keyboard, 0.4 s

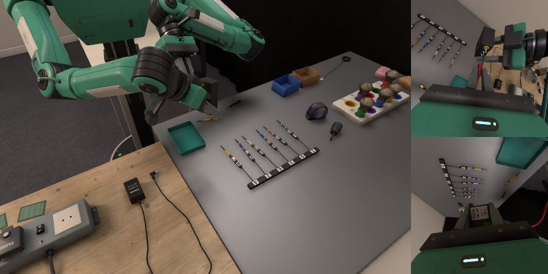R -6 407 501, 50 78 37, -71 14 69, 43. L -55 363 577, 33 66 -68, -69 -32 -65, 10. Camera 630, -2 72 70, 100 2 0

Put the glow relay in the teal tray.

R> x10 L> d6 r3 s9 x10
